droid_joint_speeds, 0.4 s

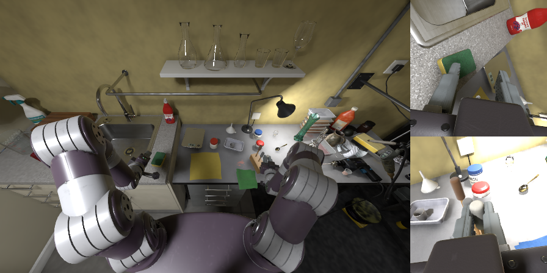R joints 34 42 56 89 -20 -81 -2, 487 -386 964, 94 -22 -26, -23 -97 0, 17. L joints 29 5 42 131 -21 -54 50, 417 310 1079, 82 12 -57, 52 -58 63, 51. Torso joints 812. Base. Head 0 48. Camera 21 -1 1686, 67 0 -74, 0 -100 0

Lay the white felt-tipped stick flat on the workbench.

[0.00, -0.16, -0.01, 0.12, 0.00, 0.04, 0.01, 0.86, 0.00, 0.00, 0.00, 0.00, 0.00, 0.00, 0.00, 0.46, 0.000, 0.000, 0.000, 0.000, 0.00, 0.00]
